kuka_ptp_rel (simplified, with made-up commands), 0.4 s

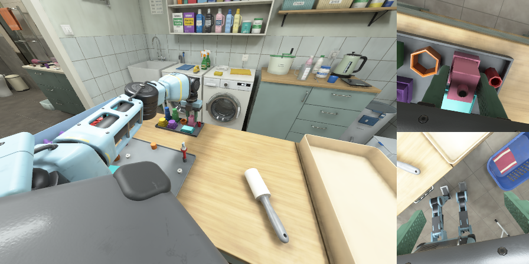R joints 144 42 -73 109 -58 114 -103, 388 -191 343, 0 0 -100, 0 -100 0, 110. L joints 120 47 -107 34 104 -82 13, 602 579 46, 0 0 -100, 45 -89 0, 38. Torso joints 396. Base. Head 47 38. Camera 176 63 472, 53 58 -62, 73 -68 0

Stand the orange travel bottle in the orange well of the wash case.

L: PTP_REL {A1 0.55, A2 0.15, A3 0.08, A4 0.26, A5 -0.24, A6 -0.50, A7 0.13}
L: GRIP(44.4)
